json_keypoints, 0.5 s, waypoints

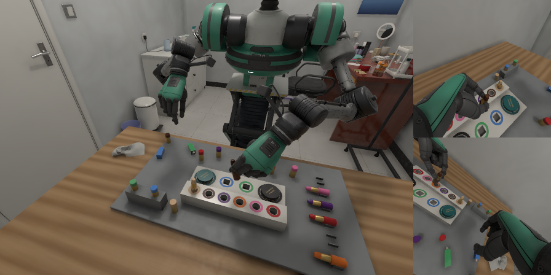R 428 -219 972, 0 0 -100, 100 1 0, 18, tips 15 24 124, 15 70 125, 6 43 75, -10 40 66, -21 39 59. L 557 6 931, -20 -50 -84, -96 28 6, 4, tips 15 -33 124, 16 -58 126, 6 -45 63, -10 -42 56, -22 -42 51. Base. Camera 928 51 1292, -77 -26 -59, -32 95 0
{"right": {"points": [428.2, -218.7, 1091.8, 409.1, -219.1, 971.9, 446.8, -218.8, 971.8], "thumb": [15.1, 23.9, 123.9], "index": [15.5, 69.8, 125.1], "middle": [6.4, 43.4, 74.6], "ring": [-9.8, 40.2, 66.5], "little": [-21.3, 38.6, 59.5]}, "left": {"points": [580.7, 65.7, 1031.9, 545.4, 9.4, 931.2, 567.9, 2.8, 929.8], "thumb": [15.2, -33.2, 124.3], "index": [16.3, -58.4, 125.7], "middle": [6.4, -45.0, 63.0], "ring": [-9.6, -42.2, 55.9], "little": [-21.9, -41.9, 50.6]}, "base": [0.0, 0.0, 0.000]}

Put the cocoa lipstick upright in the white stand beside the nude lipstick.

{"right": {"points": [427.9, -218.8, 1092.0, 408.7, -219.1, 972.1, 446.6, -218.8, 972.0], "thumb": [15.2, 23.6, 123.9], "index": [15.4, 70.0, 125.1], "middle": [6.3, 43.4, 74.7], "ring": [-9.8, 40.2, 66.6], "little": [-21.1, 38.5, 59.4]}, "left": {"points": [625.7, 35.5, 968.9, 585.1, -46.8, 891.0, 603.9, -53.5, 890.8], "thumb": [17.2, -44.2, 120.3], "index": [17.9, -47.3, 122.1], "middle": [6.4, -45.0, 62.8], "ring": [-10.6, -43.2, 55.9], "little": [-21.5, -41.9, 50.5]}, "base": [-0.1, 0.1, 0.000]}
